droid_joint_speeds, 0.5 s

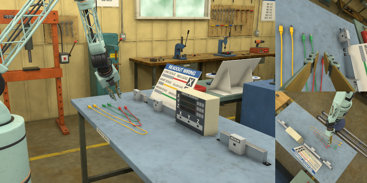R joints 67 36 131 -49 -30 -26, 437 -634 96, 55 -33 -77, 5 -90 43, 20. Torso joints 143. Base. Camera -1244 -380 537, 95 -22 -24, -23 -97 -1

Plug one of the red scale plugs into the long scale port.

[0.00, 0.09, 0.01, 0.12, -0.06, -0.14, 0.88, 0.000, 0.000, 0.000, 0.000]
